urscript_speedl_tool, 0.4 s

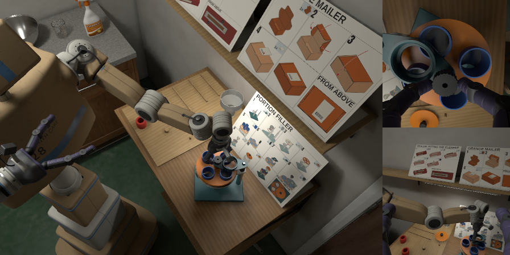R -293 620 412, 61 7 79, 79 -1 -61, 126, tips 0 -74 146, 0 74 147. L 102 1060 588, 0 100 0, -89 0 -46, 31, tips 0 23 146, 0 -24 147. Base. Camera 1289, 0 82 57, 100 0 0

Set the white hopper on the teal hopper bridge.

speedl(in_tool([0.000, 0.002, -0.001, 0.00, 0.00, 0.00]), a=5) # right
rq_move(0) # right
set_thumb([0.000, 0.000, 0.000]) # right
set_index([0.000, 0.000, 0.000]) # right
speedl(in_tool([-0.013, -0.013, -0.032, 0.00, 0.09, -0.04]), a=5) # left
rq_move(20) # left
set_thumb([0.000, 0.109, 0.001]) # left
set_index([0.000, -0.112, -0.001]) # left
set_base([0.000, 0.000, 0.000])
